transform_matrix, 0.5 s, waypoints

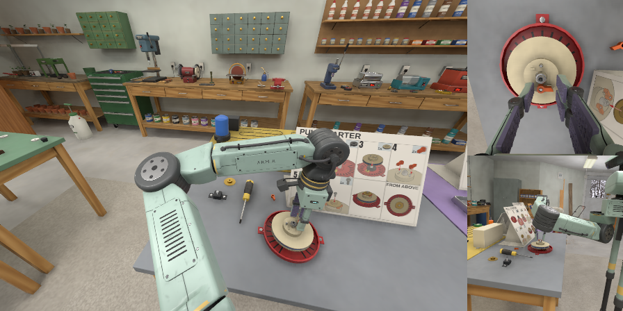R 589 -88 81, 0 0 -100, 100 10 0, 35. Base. Camera 242 23 511, 80 22 -55, 26 -97 0
matrix: -0.097 0.995 -0.005 0.589 0.995 0.097 0.002 -0.088 0.003 -0.005 -1.000 0.081; gripper: 0.035
base: 0.000 0.000 0.000

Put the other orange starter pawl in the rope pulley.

matrix: -0.345 0.939 -0.004 0.653 0.939 0.345 0.000 -0.027 0.001 -0.004 -1.000 0.093
